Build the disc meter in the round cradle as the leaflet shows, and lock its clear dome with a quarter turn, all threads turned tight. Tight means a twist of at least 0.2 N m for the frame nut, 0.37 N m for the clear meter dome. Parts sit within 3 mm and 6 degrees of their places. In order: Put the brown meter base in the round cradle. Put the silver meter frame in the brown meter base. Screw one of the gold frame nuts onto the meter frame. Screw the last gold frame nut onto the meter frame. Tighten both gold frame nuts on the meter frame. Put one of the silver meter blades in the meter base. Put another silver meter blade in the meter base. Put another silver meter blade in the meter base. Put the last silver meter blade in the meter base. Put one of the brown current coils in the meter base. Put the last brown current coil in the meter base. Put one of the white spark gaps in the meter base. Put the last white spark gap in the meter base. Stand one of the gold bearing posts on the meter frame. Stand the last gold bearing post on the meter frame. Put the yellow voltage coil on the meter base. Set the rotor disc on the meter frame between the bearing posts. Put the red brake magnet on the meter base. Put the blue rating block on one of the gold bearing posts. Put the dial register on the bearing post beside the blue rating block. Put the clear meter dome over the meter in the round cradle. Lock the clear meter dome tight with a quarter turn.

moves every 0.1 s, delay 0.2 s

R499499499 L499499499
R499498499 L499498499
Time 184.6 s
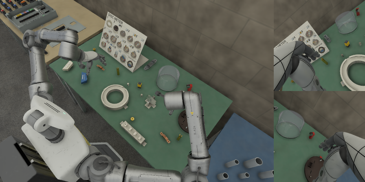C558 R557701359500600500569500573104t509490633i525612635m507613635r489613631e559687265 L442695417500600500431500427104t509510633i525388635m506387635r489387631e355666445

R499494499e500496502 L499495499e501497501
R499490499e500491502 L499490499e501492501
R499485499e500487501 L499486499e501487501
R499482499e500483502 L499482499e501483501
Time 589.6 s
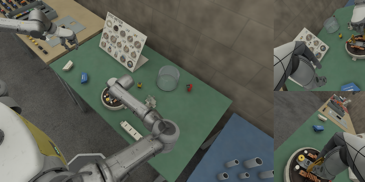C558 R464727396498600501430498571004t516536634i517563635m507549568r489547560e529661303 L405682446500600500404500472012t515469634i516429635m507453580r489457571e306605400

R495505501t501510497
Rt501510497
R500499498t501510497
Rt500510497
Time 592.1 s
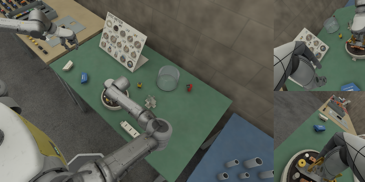C558 R459734399498600503430496571005t516535634i517563636m507549568r489547560e523667306 L405682446500600500404500472012t515469634i516429635m507453580r489457571e306605400

Rt500500499i500501500
Rt500499500i500501500
Rt499496500i499504500
hold
Ri499505500m500500502r500499503
Rt500499500m500496505r500499505
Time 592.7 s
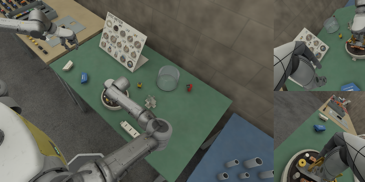C558 R459735399498600503430496571009t516533634i517566636m507549568r489547560e523667306 L405682446500600500404500472012t515469634i516429635m507453580r489457571e306605400

R500493499t500501500m499499506r500499506
R500483499m499499508r500499506
R500475498500501500500t500499500i500502500r500499505
R501472498m500500505r500498504
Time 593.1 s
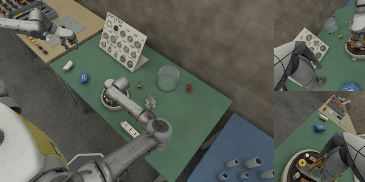C558 R459734399497600503430496571012t515530634i516571636m507546572r489546565e524666306 L405682446500600500404500472012t515469634i516429635m507453580r489457571e306605400

R504474501500503500500r500499503
R508480503500505500500m500500502
R513486506500508500500m500500502r500500501
R518492509500512500500
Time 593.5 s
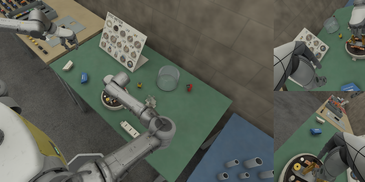C558 R460723399498600503432496573014t515529634i516573636m507547578r489544570e526661306 L405682446500600500404500472012t515469634i516429635m507453580r489457571e306605400

R524497512500515500500
R530501514500518500500
R535506517499522499500
R539511520499525499500e493512502
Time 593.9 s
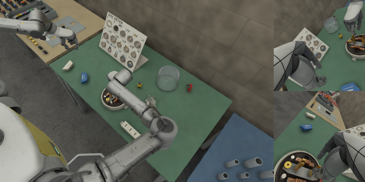C558 R468720403498600503445497583014t515529634i516573636m507546580r489544571e527660305 L405682446500600500404500472012t515469634i516429635m507453580r489457571e306605400

R542514522500528499500e490515504
R545516523500530499500e486518507
R544519523500530499500e482519511
R542521522500528499500
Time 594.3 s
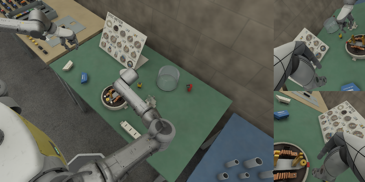C558 R484724412499600501478499598014t515529634i516573636m507546580r489544571e525665305 L405682446500600500404500472012t515469634i516429635m507453580r489457571e306605400

R538521519500526499500
R531520515500522499500
R522518511500515498500
R514516506501508498500
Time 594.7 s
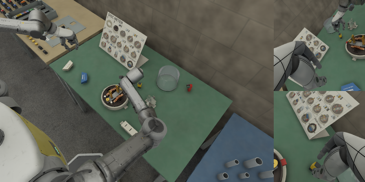C558 R503733422499600500520500598014t515529634i516573636m507546580r489544571e517672310 L405682446500600500404500472012t515469634i516429635m507453580r489457571e306605400

R507511502501504499500
R502505500
hold
hold
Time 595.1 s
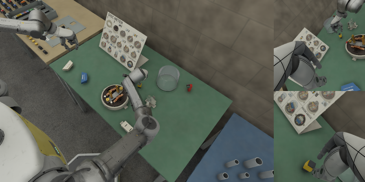C558 R510740426500600500535500594014t515529634i516573636m507546580r489544571e511676314 L405682446500600500404500472012t515469634i516429635m507453580r489457571e306605400

hold
R498504499
R496508499
R496510499500499500500
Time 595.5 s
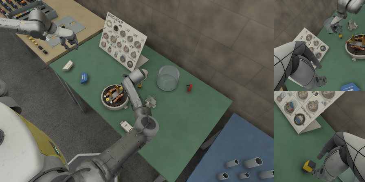C558 R510740426500600500535500594014t515529634i516573636m507546580r489544571e511676314 L405682446500600500404500472012t515469634i516429635m507453580r489457571e306605400

R497510499
R499509499
R500507498t500501500i500497499
R500504498t500504501i500494500
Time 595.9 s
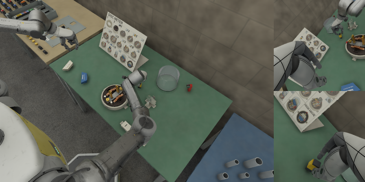C558 R508745427500600500534500594014t515529634i516573636m507546580r489544571e508678315 L405682446500600500404500472012t515469634i516429635m507453580r489457571e306605400

hold
R499500499t501504500i501495500
R499500499t501506500i501494500
R499500498t501506500i500498500
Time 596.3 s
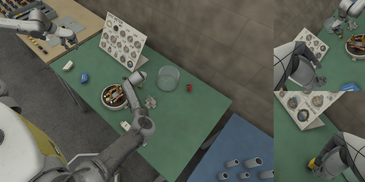C558 R508747427500600500534500594009t515532635i516568636m507546580r489544571e507679315 L405682446500600500404500472012t515469634i516429635m507453580r489457571e306605400

R500500498t500506498i500495498m500501499
Rt501511496i501489496m500500497r500500497
R500498498t501514495i502484495m500500496
R500492498t501514495r500500497
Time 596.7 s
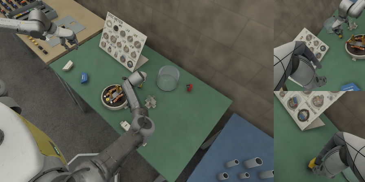C558 R508747427500600500534500594006t516534635i517567636m507547580r489544571e507679315 L405682446500600500404500472012t515469634i516429635m507453580r489457571e306605400

R500486498t501515495m500500497r500500497e504492502
R500488498t501515495m500500497r500500497e503492503
R500494498t501515496m500500497r500500497
Rt501515496m500500497r500501497
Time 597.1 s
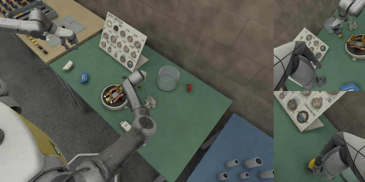C558 R508744427500600500534500594006t516535634i517565636m507547576r489544567e508678315 L405682446500600500404500472012t515469634i516429635m507453580r489457571e306605400

R500498499t501515496m500500497r500501497
Rt501515496m500500497r500501497
Rt501515496m500500497
Rt501515496i503485495m500500497r500501498
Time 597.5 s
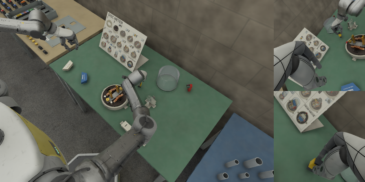C558 R508744427500600500534500594006t516535634i517565636m507547572r489545563e509677315 L405682446500600500404500472012t515469634i516429635m507453580r489457571e306605400

Rt501515496m500501498
R500498498t501515495m500501498r500501499
Rt501515495
R500498498t501515495
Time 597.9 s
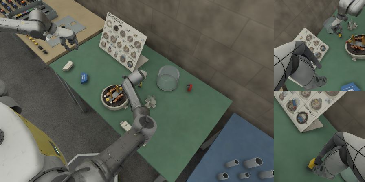C558 R508744427500600500534500594006t516535635i518566636m507548569r489546561e509677315 L405682446500600500404500472012t515469634i516429635m507453580r489457571e306605400

Rt501514496
R497495499500499500500t501514496
R490490501500498500500t501514496
R482486504501493500500t501514496
R474487507501487500500t501514496
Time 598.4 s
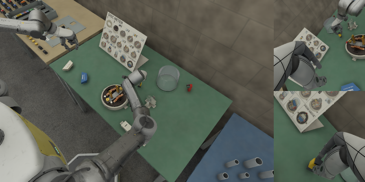C558 R508743427500600500534500594006t516535634i518566636m507548568r489546560e509677315 L405682446500600500404500472012t515469634i516429635m507453580r489457571e306605400

R471489508500484500500t501514496
R470490508500483500500t501515496
R469491508501483500500t501515496
R469491506501483500500t502515496
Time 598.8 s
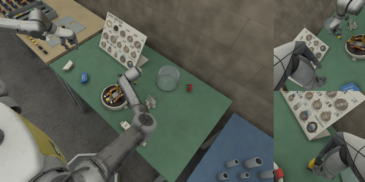C558 R498739430500600500518500598006t516535634i518566636m507548568r489546560e508674318 L405682446500600500404500472012t515469634i516429635m507453580r489457571e306605400

R471491502501484500500t502515495e495488511
R472491498500484501500
R473491495500484501500
R473492492500485501500 L500499498
